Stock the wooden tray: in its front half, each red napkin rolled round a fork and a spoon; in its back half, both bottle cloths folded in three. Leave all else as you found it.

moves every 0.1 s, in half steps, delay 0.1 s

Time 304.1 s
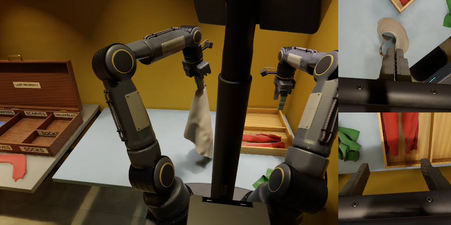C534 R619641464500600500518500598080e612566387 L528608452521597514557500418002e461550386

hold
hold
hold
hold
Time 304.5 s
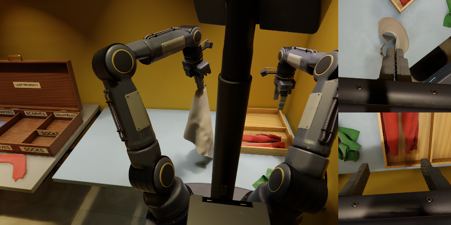C534 R619641464500600500518500598080e612566387 L528608452521597514557500418002e461550386

hold
hold
hold
hold
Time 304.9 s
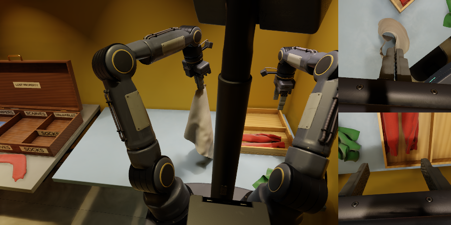C534 R619641464500600500518500598080e612566387 L528608452521597514557500418002e461550386

hold
hold
hold
hold
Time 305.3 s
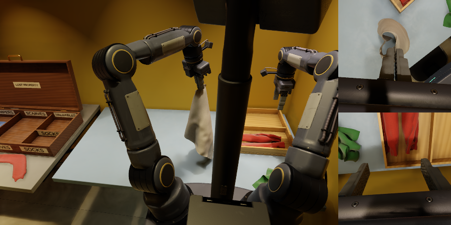C534 R619641464500600500518500598080e612566387 L528608452521597514557500418002e461550386

hold
hold
hold
B500502500
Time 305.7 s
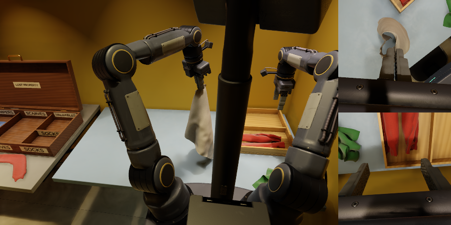C534 R619641464500600500518500598080e612566387 L528608452521597514557500418002e461550386

B500509500
B500519500
B500529501
B500539501
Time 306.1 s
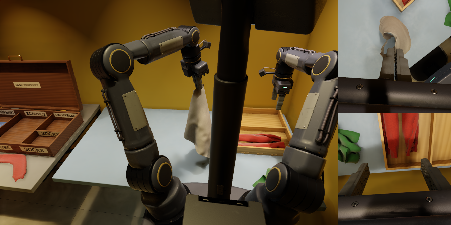C534 R616642465500600500518500598080e608566388 L525608452521597514557500418002e457550387

B500547501
B500553501
B499560501
B499563501
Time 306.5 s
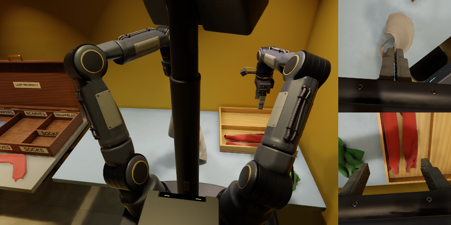C534 R595642469500600500518500598080e589566392 L504608456521597514557500418002e438550390

B500568501
B500569501
B500568501
B500566502
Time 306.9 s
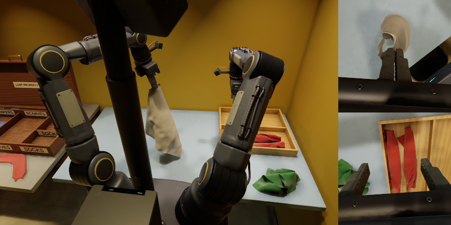C534 R566641474500600500517500599080e561566397 L475608461521597514557500418002e410550395

B500562502
B499554501
B499548501
B500542501
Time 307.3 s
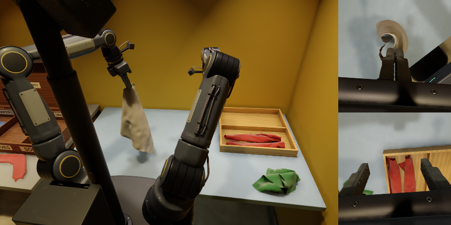C534 R539641479500600500517500599080e534566402 L448608466521597514558499418002e383550399

B500532501
B500524500
B500512500
hold
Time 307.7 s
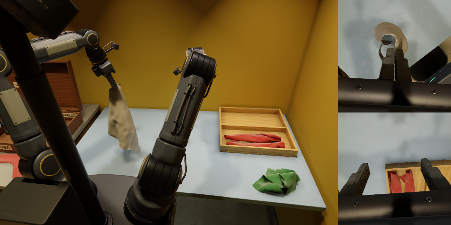C534 R524641482500600500517500599080e519566405 L433608469521597514558499418002e368550402

hold
hold
hold
hold
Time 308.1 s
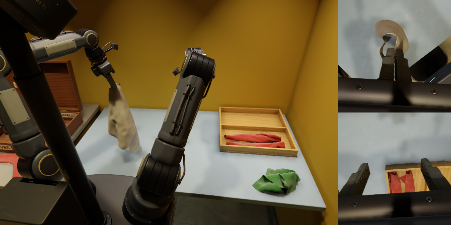C534 R524642482500600500517500599080e518566405 L433608468521597515558500418002e367550402

hold
hold
hold
hold
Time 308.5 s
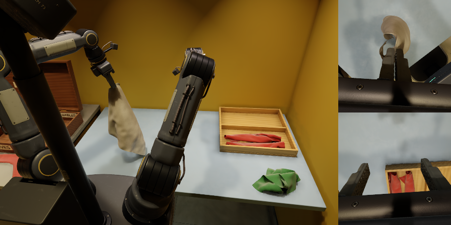C534 R524641482500600500517500599080e518566405 L433608468521597515558500418002e367550402

hold
hold
hold
hold
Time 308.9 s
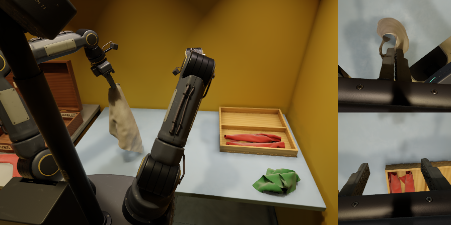C534 R524641482500600500517500599080e518566405 L433608468521597515558500418002e367550402

hold
hold
hold
hold
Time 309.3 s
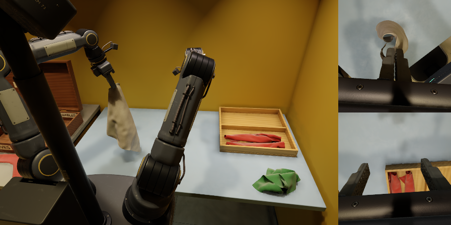C534 R524641482500600500517500599080e518566405 L433608468521597515558500418002e367550402

hold
hold
hold
hold
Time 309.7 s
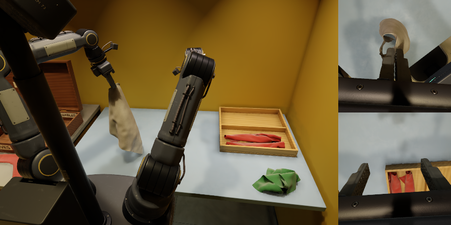C534 R524641482500600500517500599080e518566405 L433608468521597515558500418002e367550402

hold
hold
hold
hold
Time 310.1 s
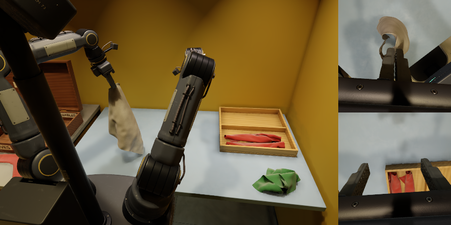C534 R524641482500600500517500599080e518566405 L433608468521597515558500418002e367550402

hold
hold
hold
hold
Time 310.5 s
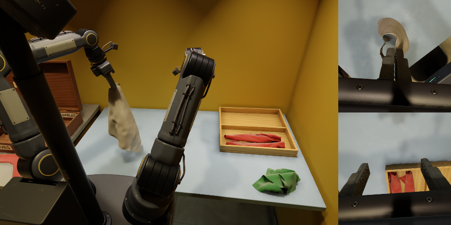C534 R524641482500600500517500599080e518566405 L433608468521597515558500418002e367550402

hold
hold
hold
hold
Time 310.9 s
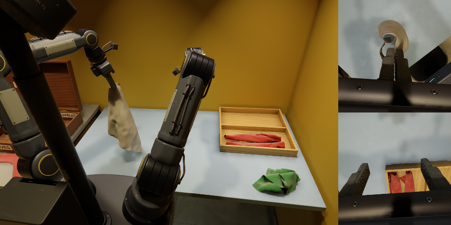C534 R524641482500600500517500599080e518566405 L433608468521597515558500418002e367550402

hold
hold
hold
hold
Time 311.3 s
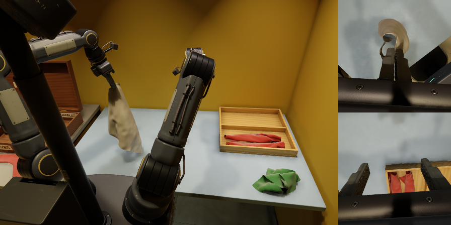C534 R524641482500600500517500599080e518566405 L433608468521597515558500418002e367550402

hold
hold
hold
hold
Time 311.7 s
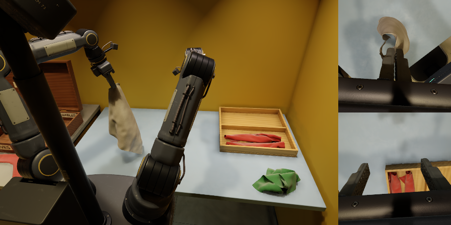C534 R524641482500600500517500599080e518566405 L433608468521597515558500418002e367550402

hold
hold
hold
hold
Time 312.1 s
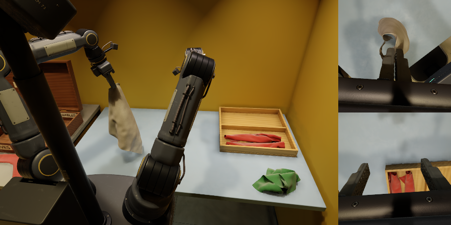C534 R524641482500600500517500599080e518566405 L433608468521597515558500418002e367550402

hold
hold
hold
hold
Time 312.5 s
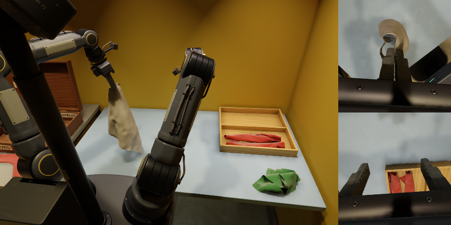C534 R524641482500600500517500599080e518566405 L433608468521597515558500418002e367550402

hold
hold
hold
hold
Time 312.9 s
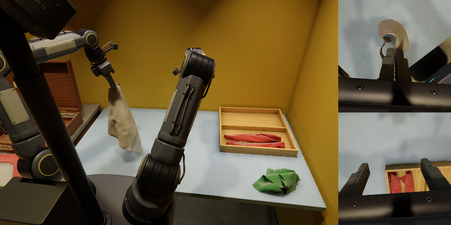C534 R524641482500600500517500599080e518566405 L433608468521597515558500418002e367550402

hold
hold
hold
hold
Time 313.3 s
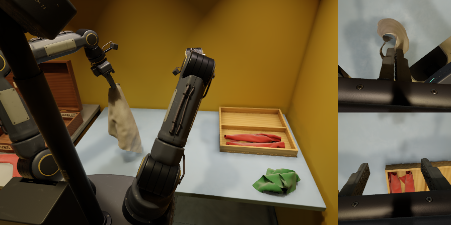C534 R524641482500600500517500599080e518566405 L433608468521597515558500418002e367550402

hold
hold
hold
hold
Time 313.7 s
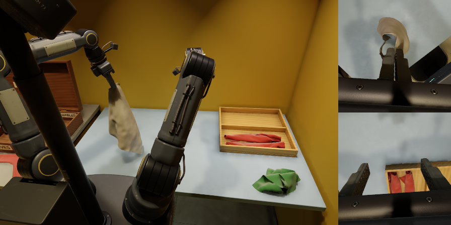C534 R524641482500600500517500599080e518566405 L433608468521597515558500418002e367550402

hold
hold
hold
hold
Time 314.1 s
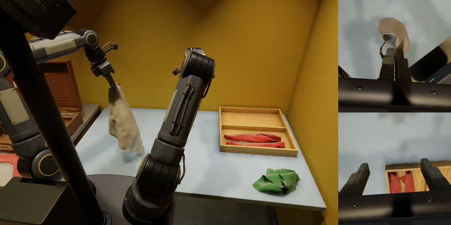C534 R524641482500600500517500599080e518566405 L433608468521597515558500418002e367550402

hold
hold
hold
hold
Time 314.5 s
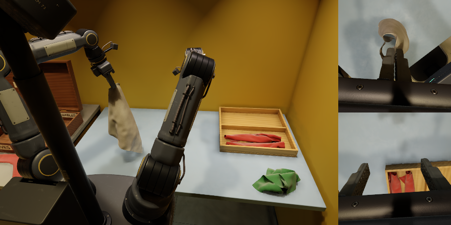C534 R524641482500600500517500599080e518566405 L433608468521597515558500418002e367550402

hold
hold
hold
hold
R493502495500500504500 L499496497500506500500
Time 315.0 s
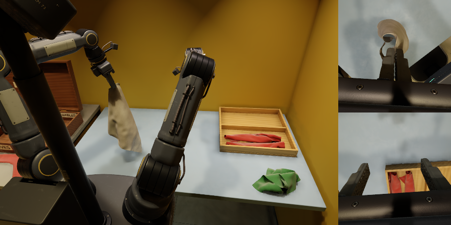C534 R524641482500600500517500599080e518566405 L433608468521597515558500418002e367550402

R486504491501500509497 L499492497500512500500
R479510488503500514500 L499488497499520502500
R474514484504500518500 L499486497499526502500
R472514483503500520500 L498484499499528502500
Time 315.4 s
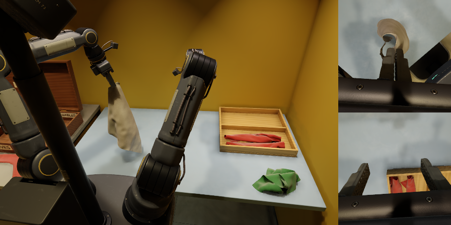C534 R521643481494600501517500599080e519566404 L433606468522597512551500414002e367550403

R470512482503500520495 L498484499499528502500
R470514482503500520500 L499484497499528502500
R470514482503500520500 L499484497499528502500
R470514482503500520500 L499484497500528500500
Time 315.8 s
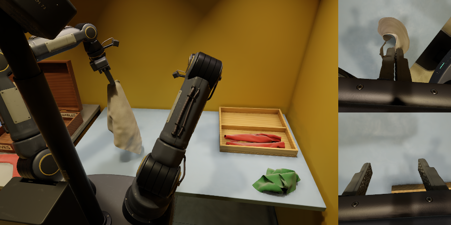C534 R515646477479598504517500599072e523566400 L432603469522597507531500405002e368551405

R470512484503500520495 L498484499500530500500
R470512482503502520500 L498484499499530502500
R470514482505502521500 L499484497499528502500
R472514483505500521500 L499484497501528503500
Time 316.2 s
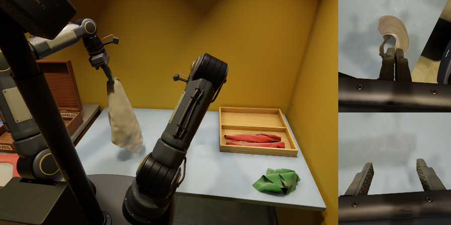C534 R508650474464593506517500598067e526566397 L432600469523597502509499400002e369552408

R470512482503500520496 L499484497501528503500
R470512482503500520500 L499484497499528502500
R472512483503500520497 L498484499500530500500
R472512483503500520500 L498484499502530501500
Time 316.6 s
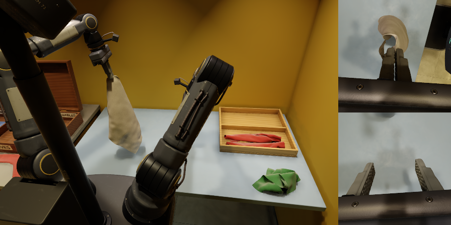C534 R501653471449585509518500598060e531568395 L432596469521598496485499401002e371553412

R470512482505500521500 L499484497501528503500
R470512482505500521500 L499484497501528503500
R472512483503500520496 L499484497501528503500
R472512483503500520500 L499484497501530503500
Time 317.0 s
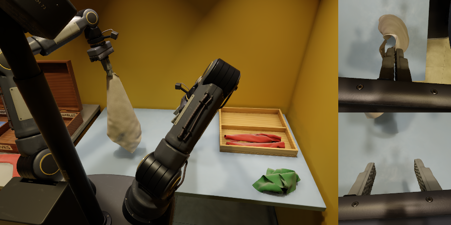C534 R496656468438577512518499598060e534570394 L432593469519598493467500406002e372554414

R472510483503500520497 L498484499500528500500
R472510483503500520500 L498484499500528500500
R470512482503500520500 L496484499501530503500
R471512481505500521500 L499484497501530503500
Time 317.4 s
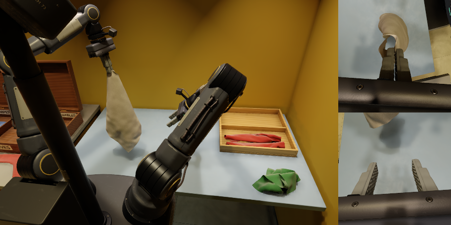C534 R490659465427567513518500598053e539574393 L432590469516598490447500415002e375556418

R474510484503502520497 L499486497502528501500
R479506488503500516500 L499488497502520501500
R485504490502500511500 L499492497500514500500
R492502493 L499496497500508500500
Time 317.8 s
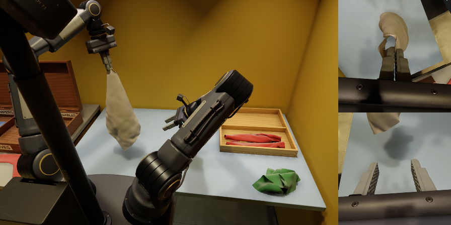C534 R485661461418555515518500598050e543579393 L432587469513598488431500427002e377557420

hold
hold
hold
hold
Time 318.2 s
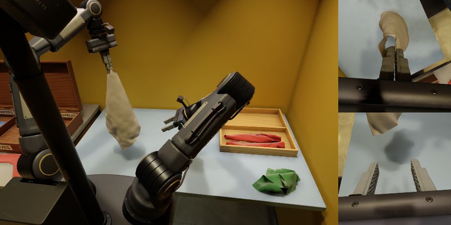C534 R484662461417553515518500598050e544580393 L432586469512598488429500430002e378557421

hold
hold
hold
hold
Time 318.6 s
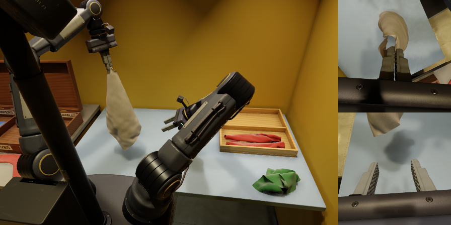C534 R484662461417553515518500598050e544580393 L432586469512598488429500430002e378557421

hold
hold
hold
hold
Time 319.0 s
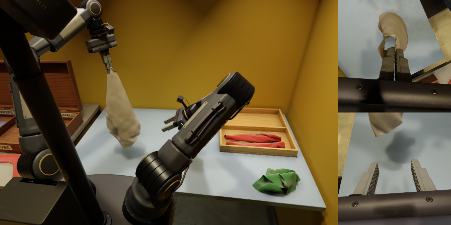C534 R484662461417553515518500598050e544580393 L432586469512598488429500430002e378557421

hold
hold
hold
hold
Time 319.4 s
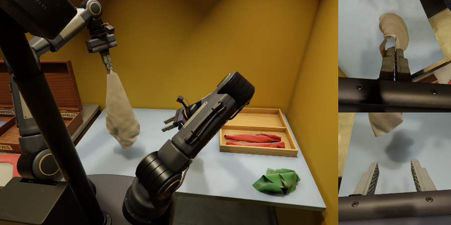C534 R484662461417553515518500598050e544580393 L432586469512598488429500430002e378557421

hold
hold
hold
hold
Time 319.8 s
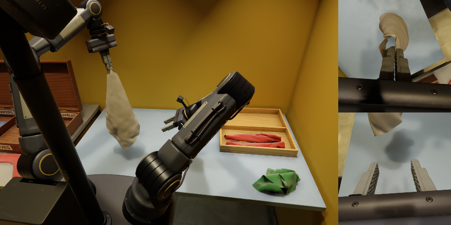C534 R484662461417553515518500598050e544580393 L432586469512598488429500430002e378557421

hold
hold
hold
hold
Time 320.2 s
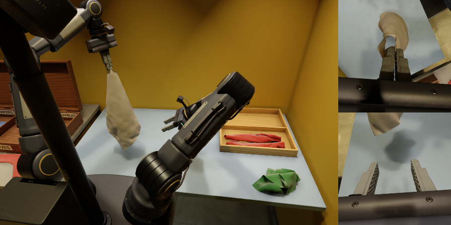C534 R484662461417553515518500598050e544580393 L432586469512598488429500430002e378557421

hold
hold
hold
hold
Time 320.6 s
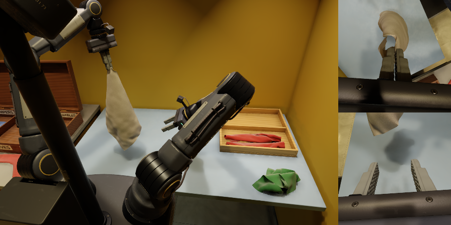C534 R484662461417553515518500598050e544580393 L432586469512598488429500430002e378557421

hold
hold
hold
hold
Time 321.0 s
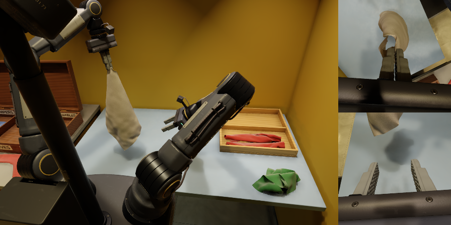C534 R484662461417553515518500598050e544580393 L432586469512598488429500430002e378557421

hold
hold
hold
hold
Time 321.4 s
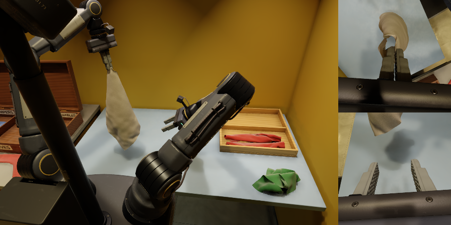C534 R484662461417553515518500598050e544580393 L432586469512598488429500430002e378557421

hold
hold
hold
R506498496500502494500 L510500502500504500500
R514500492500502487497 L525502507502510501500
